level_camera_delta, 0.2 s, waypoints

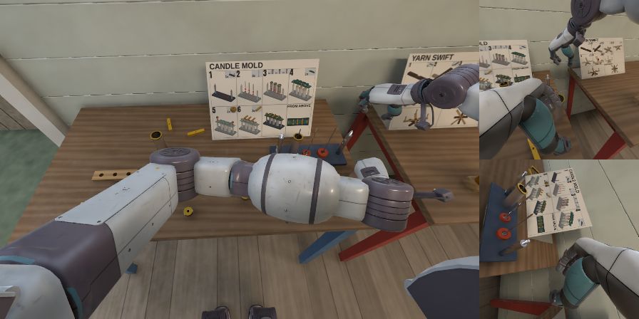R 483 518 569, 31 88 35, -75 0 66, 45, tips 21 25 153, 30 90 155, 6 91 154. L 396 550 284, 52 85 3, 5 0 -100, 73, tips 21 -12 153, 34 -105 154, 9 -105 154. Base. Head -3 55. Camera 694, 0 82 57, 100 0 0

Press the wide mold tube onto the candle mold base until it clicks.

Rt500500500i500500500m500501500 L503500520500500500501t500500500i500500500m500500500 B500500500 E500500
